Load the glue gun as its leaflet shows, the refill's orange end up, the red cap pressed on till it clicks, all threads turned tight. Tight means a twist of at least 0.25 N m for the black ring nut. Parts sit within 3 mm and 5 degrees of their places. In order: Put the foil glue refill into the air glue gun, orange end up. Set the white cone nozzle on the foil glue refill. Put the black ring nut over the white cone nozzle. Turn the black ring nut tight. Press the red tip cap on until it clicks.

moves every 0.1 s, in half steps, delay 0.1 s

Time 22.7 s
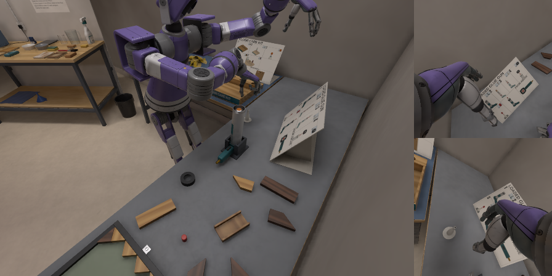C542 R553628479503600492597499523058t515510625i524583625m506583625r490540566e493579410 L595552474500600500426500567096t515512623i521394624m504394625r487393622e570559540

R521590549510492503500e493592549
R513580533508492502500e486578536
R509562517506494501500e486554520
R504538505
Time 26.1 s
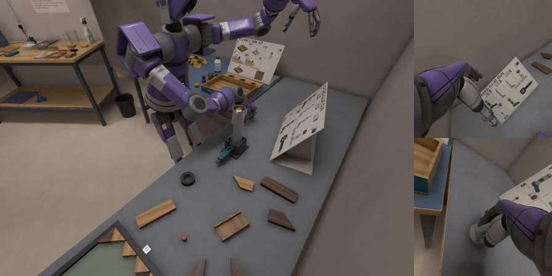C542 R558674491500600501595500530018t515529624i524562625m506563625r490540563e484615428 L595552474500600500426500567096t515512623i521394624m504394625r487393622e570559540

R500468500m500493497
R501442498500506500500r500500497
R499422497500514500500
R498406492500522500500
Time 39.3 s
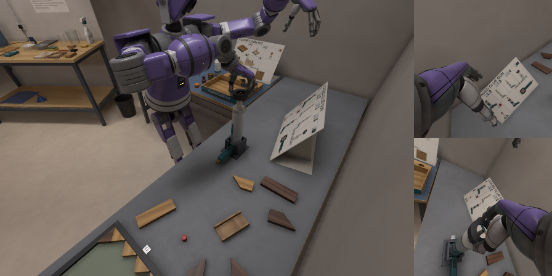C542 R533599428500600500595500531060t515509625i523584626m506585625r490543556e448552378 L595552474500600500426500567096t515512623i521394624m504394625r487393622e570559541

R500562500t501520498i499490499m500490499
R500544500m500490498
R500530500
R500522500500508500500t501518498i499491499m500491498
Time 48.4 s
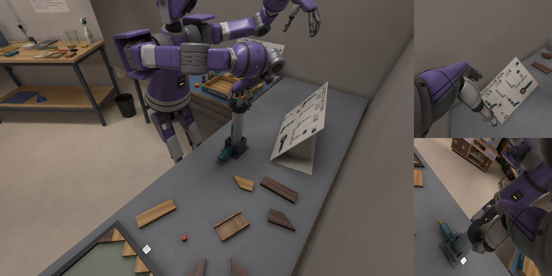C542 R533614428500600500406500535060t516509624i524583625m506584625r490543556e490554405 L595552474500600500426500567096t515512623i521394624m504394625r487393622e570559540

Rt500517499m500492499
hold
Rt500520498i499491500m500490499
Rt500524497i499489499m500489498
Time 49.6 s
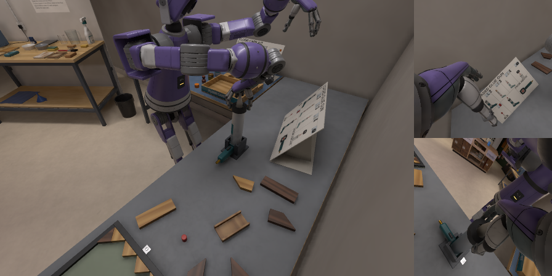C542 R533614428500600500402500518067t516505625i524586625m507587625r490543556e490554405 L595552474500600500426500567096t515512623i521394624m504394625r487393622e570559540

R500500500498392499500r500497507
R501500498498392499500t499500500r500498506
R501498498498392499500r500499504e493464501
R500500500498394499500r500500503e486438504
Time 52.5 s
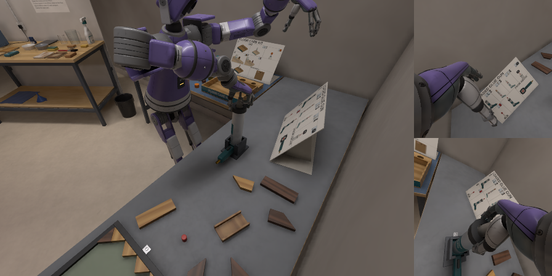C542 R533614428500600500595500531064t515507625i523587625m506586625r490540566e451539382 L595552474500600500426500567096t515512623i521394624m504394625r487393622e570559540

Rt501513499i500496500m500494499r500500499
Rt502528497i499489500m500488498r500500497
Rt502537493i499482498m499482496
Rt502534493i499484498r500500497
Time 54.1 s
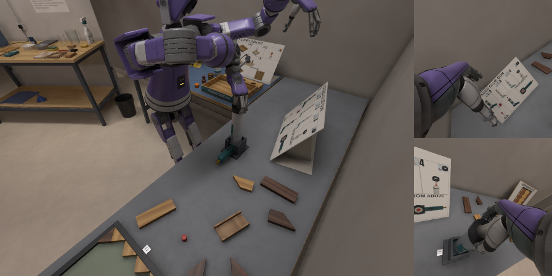C542 R533614428501600501516500401059t515510624i524583625m507584625r490542557e480543398 L595552474500600500426500567096t515512623i521394624m504394625r487393622e570559540

R499500502501606503500t502523497i499489499m499487498e546490561
R498500503501606503500t502520498i499491500m500489499e536524534
R499500502500604500500t501517499i499492500m500490499e527564509
R500500500502608501500t501515499i499493500m500491499
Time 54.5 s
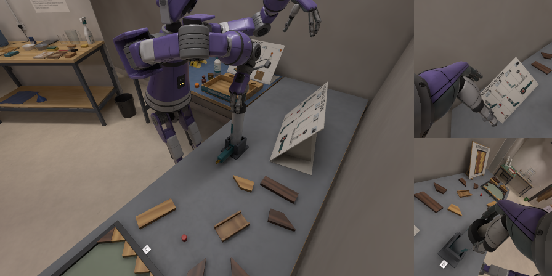C542 R533614428500600500441500419060t515510625i524584625m506585626r490543556e490544408 L595552474500600500426500567096t515512623i521394624m504394625r487393622e570559540

R500500500502608501500m500490498
R499502502500604500500t501517498i499492499m500489498
R499500502500604500500t501520498i499490499m500488498e494510490
R500500500500606500500t500520498e487492483
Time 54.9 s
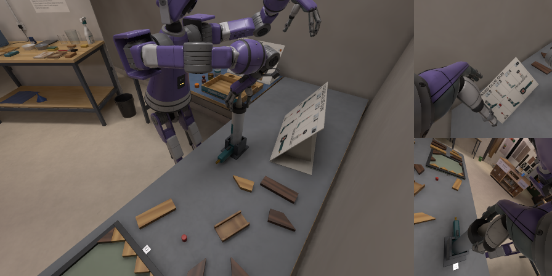C542 R533614428500600500401500485060t516509625i524584625m507584625r490543556e492554408 L595552474500600500426500568096t515512623i521394624m504394625r487393622e570559540

R502500501500604500500
R502500501501574498500t500519498
R499500502503532499500i498491500
hold
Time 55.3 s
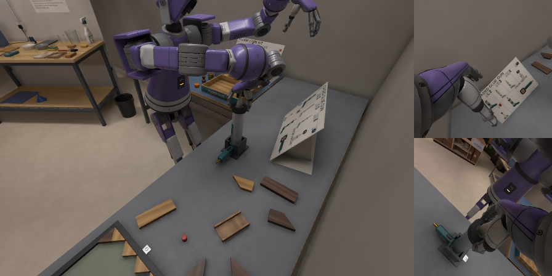C542 R533614428500600500411500546060t516509625i524583625m507584625r490543556e489554403 L595552474500600500426500568096t515512623i521394624m504394625r487393622e570559540

R501498503500500500500t500518498i499492499m499490498
Rt500519498i499492499
Rm500489498
Rt499517499i499493500m500491499
Rt500508500i500497500m500496500
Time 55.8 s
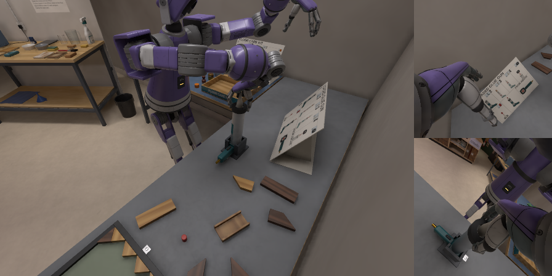C542 R533614428500600500412500547060t516509624i524583625m507584625r490543556e488554403 L595552474500600500426500567096t515512623i521394624m504394625r487393622e570559540

R499500502500498500500t500499500i500501500m499500500
R499500502500496500500t500499500m500501500
R500500500500494500500t500499500i500502500m500502500
R500500500500466500500t499499500i500502500m500503500
R500500500498426499500t499497500i500504500m500504500
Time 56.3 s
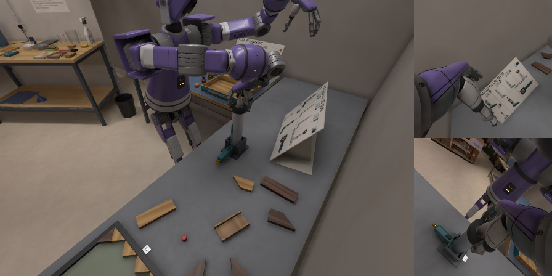C542 R533614428500600501410500543064t517506625i524585625m506585626r490543556e488554403 L595552474500600500426500567096t515512623i521394624m504394625r487393622e570559540

R499500502498398499500t498494500i500507500m500506500r500498504e523504529
R499500502498392499500t499496500r500499505
R500500500497394501500i500503500r500499505
R501500498497394501500r500499506
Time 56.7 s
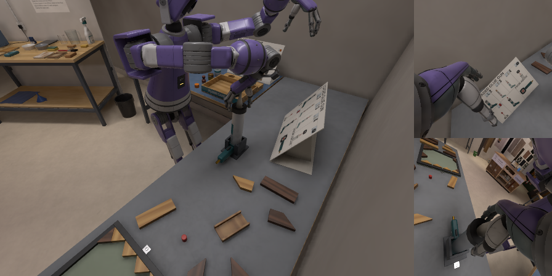C542 R533615429501600501404501473075t515501625i524592625m506591626r490542560e492554408 L595552474500600500426500567096t515512623i521394624m504394625r487393622e570559540

R502500501498394499500t500501500e491464500
R500500500500394500500r500499504
R498498499500396500500
R498500499500394500500
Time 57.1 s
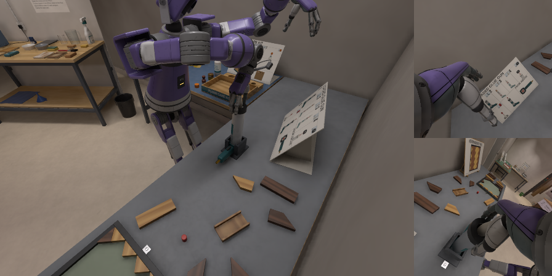C542 R533615429500600500451501413075t515502625i524592625m506592626r490541565e490547408 L595552474500600500426500568096t515512623i521394624m504394625r487393622e570559540

R500498500498396499500
R500500500498396499500
R500500500500394500500
R500500500500396500500
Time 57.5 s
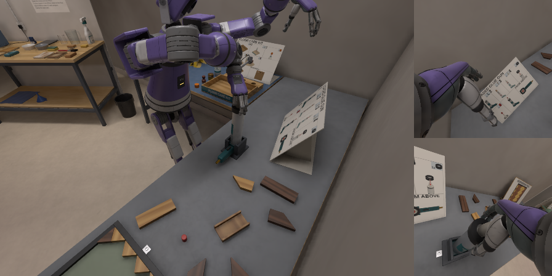C542 R533615428501600500526500404075t515502625i524592625m506592626r490540566e482542400 L595552474500600500426500568096t515512623i521394624m504394625r487393622e570559540

R498500499500392500500
R498500499500394500500e414500442
R501500498502396501500
R501500498502396501500
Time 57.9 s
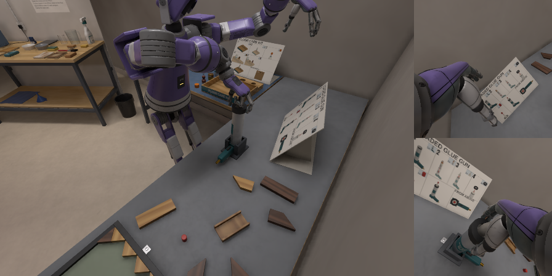C542 R533615429500600499587500451075t515502625i524592625m506592626r490540566e466541388 L595552474500600500426500568096t515512623i521394624m504394625r487393622e570559540

R501498498501406498500e432504470
R499500497503416499500
R501500498503426499500
R504500498503454499500
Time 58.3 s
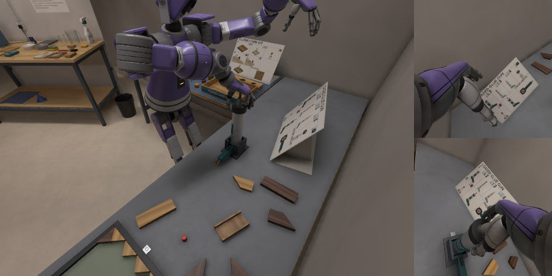C542 R532614429500600499599500517075t515502625i524592625m506592626r490540566e452542382 L595552474500600500426500567096t515512623i521394624m504394625r487393622e569559541

hold
hold
R500500500500500500500
hold
hold
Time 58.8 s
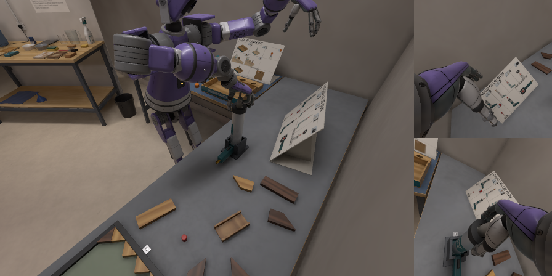C542 R533614428501600500595499530075t515502625i524592625m506592626r490540566e451542381 L595552474500600500426500567096t515512623i521394624m504394625r487393622e570559541

Rt500501500i500498500m500498500
Rt500507500i500495500m500495500
Rt500509500
Rt500504500i500495500m500495500
Rt499499500i500495500m500495500
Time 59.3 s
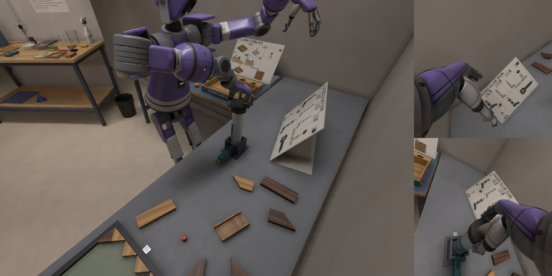C542 R533614428501600500595500530065t516508625i524587625m506587626r490540566e451542381 L595552474500600500426500567096t515512623i521394624m504394625r487393622e570559541

Rt500504500i499497500m500498499
Rt501520498i499492500m500492498r500500498
Rt502534494i499487499m500487497r500500497
R500500500500504500500t502536493i499484499m499484497
R500500500502530501500t502535493i499482498m499482497r500500497e504508498
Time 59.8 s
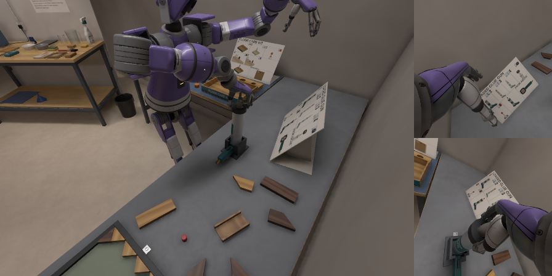C542 R533614428500600500595500530060t516510624i524584625m506585625r490541564e451542381 L595552474500600500426500567096t515512623i521394624m504394625r487393622e570559541

R500502500502562501500t502530494i498484498m499483497r500500497
R500502500500582500500t501524497i499487499m500487498
R500500500500596500500t501518498i499490499m500490499r500500497
R502502501500604500500t501513499i499493500m500492500e578488540
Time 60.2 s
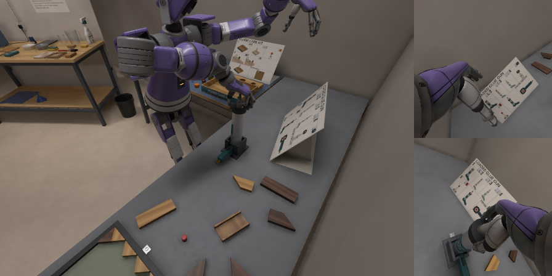C542 R533614428500600501600500493059t515510624i524584625m506585625r490541560e454543382 L595552474500600500426500567096t515512623i521394624m504394625r487393622e570559540

R502502501499606502500t501510500i499495500m500494500r500501497
R500502500499606502500t501509500
R498502499499606502500t501514499i499494500m500493499
R497502501499608502500t502521497i499490499m500489498r500501499
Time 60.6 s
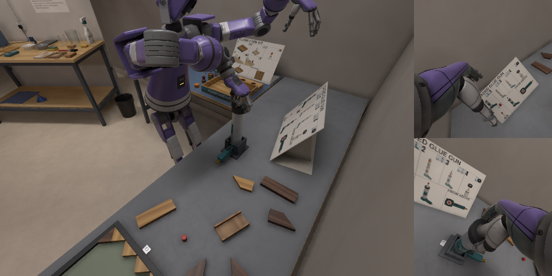C542 R533614428501600501567500426061t515509625i524584625m506585626r490541557e470542391 L595552474500600500426500567096t515512623i521394624m504394625r487393622e570559540

R499502502499608502500t503532494i499485498m500484497e569512557
R498502503501610503500i499484498e559500561
R496502502501608503500t502528495i499486498m499485497r500501499e548488562
R499500502501606503500t502523497i498488499m499488498
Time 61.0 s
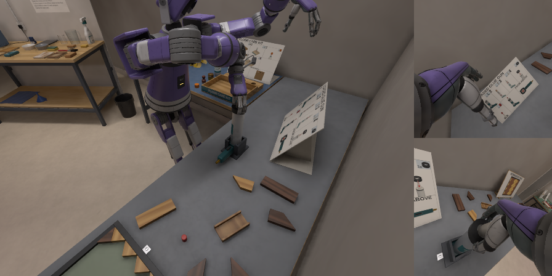C542 R533615428501600500494500400059t515510624i524584625m507585625r490542556e485543403 L595552474500600500426500567096t515512623i521394624m504394625r487393622e570559540

R499500502502608501500t501519498i498491500m499490499e530548520
R499502502502606501500t501515499i499493500m500492499e522574501
R500502500500604500500t501512499i499494500m500493499
R500502500500606500500t500511499
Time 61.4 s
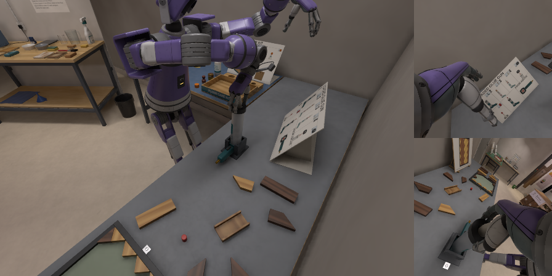C542 R533615428500600500425500434060t516510625i524584625m506585626r490543556e491551408 L595552474500600500426500567096t515512623i521394624m504394625r487393622e570559541

R499502502500608500500t500515499i499492500m500492499e498514492
R500502500501606498500t500520498i499490499m500490498e489500482
R500500500501608498500t500522497i499489499m500489498
R502500501501590498500
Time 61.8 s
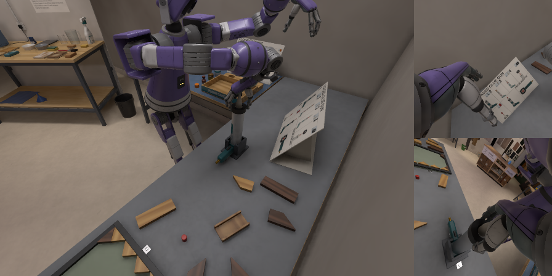C542 R533615428500600500400500506060t516509624i524584625m506585625r490543556e491555407 L595553474500600500426500567096t515512623i521394624m504394625r487393622e570559540

R500500500502552501500t500521497
Rt500520498i499491500
R501500503t500519498m499491499
Rt500518499i499492500
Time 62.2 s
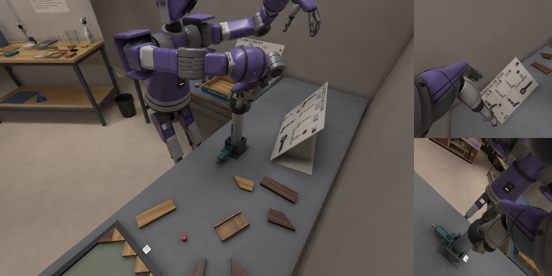C542 R533615428500600500412500547060t516509624i524583625m507584625r490543556e488556402 L595552474500600500426500567096t515512623i521394624m504394625r487393622e570559540

Rt500518498
hold
Rt500511499i499495499m500495499
Rt500502500i500499500m500499500
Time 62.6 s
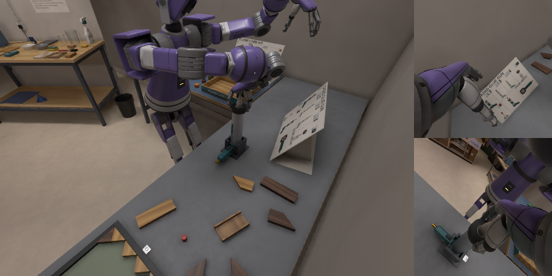C542 R533615428500600500412500547060t516509624i524583626m506584625r490543556e488556402 L595552474500600500426500567096t515512623i521394624m504394625r487393622e570559540

R499500502500496500500t500499500i500501500m500501500
Rt500499500i500502500m500502500
R502500501498480499500t499499500i500502500m500503500
R500500500498440499500t499499500i500503500m500503500e519488527
R499500502500406500500t499495500i500506500m500506500r500499503
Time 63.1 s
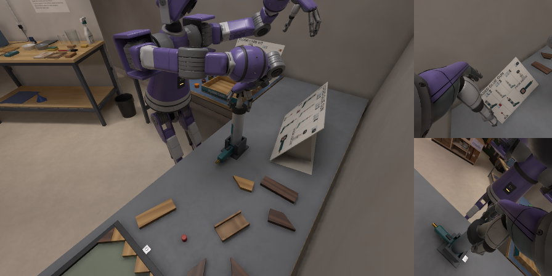C542 R533615428500600500409500542065t517506624i524585625m506586625r490543556e489556403 L595552474500600500426500567096t515512623i521394624m504394625r487393622e570559540

R499500502500396500500t499495500r500499505e518498524
R500500500498394499500t499497500r500499505
R501500498498392499500r500499506
R501498498498394499500i499501500r500499505
